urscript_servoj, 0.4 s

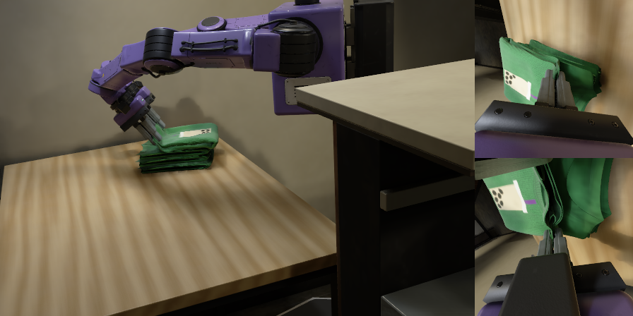R joints 91 9 66 46 -10 -135 -18, 529 -130 100, -55 -13 -82, 80 19 -57, 7. L joints 95 1 58 50 0 -111 -3, 497 2 100, -55 -13 -82, 80 19 -57, 7. Torso joints 746. Base. Camera -43 1421 526, 20 -93 -32, -98 -18 -8
servoj([1.5881, 0.1523, 1.1585, 0.8039, -0.1680, -2.3589, -0.3197]) # right
rq_move(236) # right
servoj([1.6663, 0.0194, 1.0156, 0.8779, -0.0073, -1.9305, -0.0446]) # left
rq_move(235) # left
set_torso([0.746])
set_base([0.000, 0.000, 0.0000])

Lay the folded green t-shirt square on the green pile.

servoj([1.5372, 0.0555, 1.1447, 0.6127, -0.1306, -2.4299, -0.3508]) # right
rq_move(242) # right
servoj([1.6180, -0.0240, 1.0088, 0.7545, 0.0211, -1.9903, -0.0560]) # left
rq_move(239) # left
set_base([0.000, 0.000, -0.0001])
